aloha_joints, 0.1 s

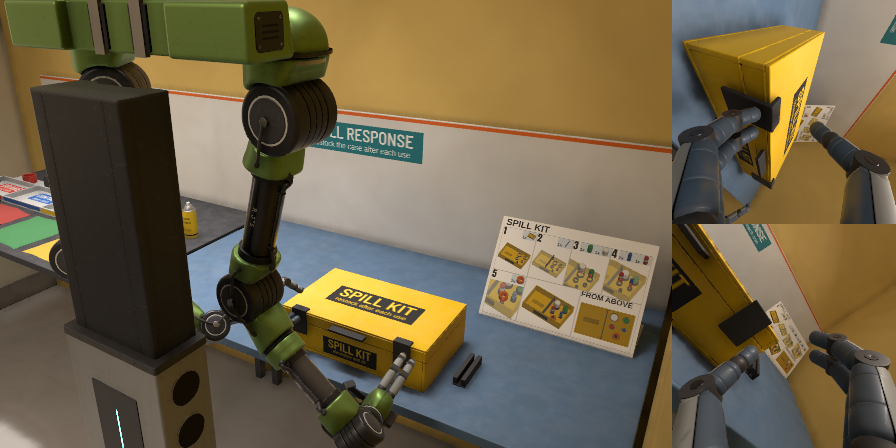R joints 90 -24 77 62 -91 -104, 312 -322 939, 97 1 25, -22 -44 87, 55, tips 0 -37 146, 12 36 147, -12 35 147. L joints -56 -26 87 -136 -60 -32, 385 23 965, 86 -34 -38, 40 0 92, 55, tips 0 37 145, 12 -33 146, -12 -36 146. Torso joints 796. Base. Camera -684 -814 1736, 77 51 -38, 55 -84 -1
[-0.969, -0.459, 1.518, -2.366, -1.053, -0.552, 0.44, 0.000, 0.037, 0.145, 0.012, -0.033, 0.146, -0.012, -0.036, 0.146, 1.572, -0.413, 1.336, 1.087, -1.581, -1.808, 0.44, 0.000, -0.037, 0.146, 0.012, 0.036, 0.147, -0.012, 0.035, 0.147, 0.796, 0.000, 0.000, 0.000]

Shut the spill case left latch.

[-0.940, -0.452, 1.518, -2.389, -1.031, -0.536, 0.44, 0.000, 0.038, 0.145, 0.012, -0.035, 0.146, -0.012, -0.036, 0.147, 1.570, -0.413, 1.336, 1.088, -1.580, -1.807, 0.44, 0.000, -0.037, 0.145, 0.012, 0.036, 0.147, -0.012, 0.036, 0.147, 0.796, 0.000, 0.000, 0.000]
